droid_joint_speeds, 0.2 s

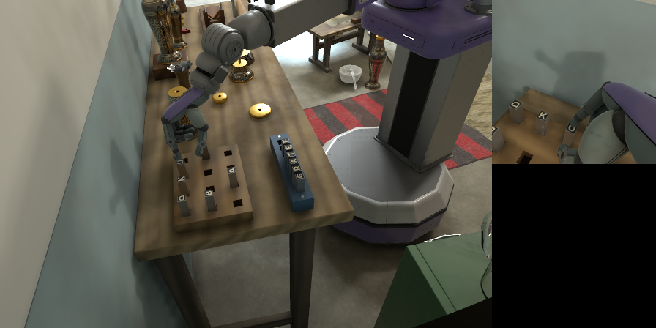R joints -13 89 223 -1 -46 40, 871 222 94, 13 41 -90, 95 -30 -1, 12, tips 15 26 122, 15 69 123, 6 36 86, -8 32 78, -18 32 70. Torso joints 578. Base. Camera 970 783 564, -27 -67 -69, -89 45 -9

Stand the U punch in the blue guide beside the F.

[0.06, 0.00, 0.069, 0.08, -0.03, -0.11, 0.87, 0.000, 0.000, 0.000, 0.000, 0.000, 0.000, 0.000, 0.000, 0.000, 0.000, 0.000, 0.000, 0.000, 0.000, 0.000, 0.000, 0.000, 0.000, 0.00]
